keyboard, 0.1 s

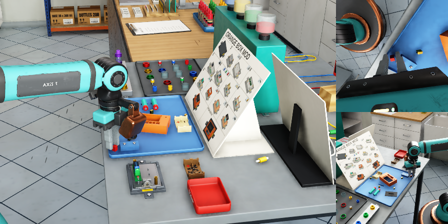R -161 729 1232, 0 100 0, 56 0 83, 21. Camera 756, 0 45 89, 100 -1 0

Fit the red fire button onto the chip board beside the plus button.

> x21
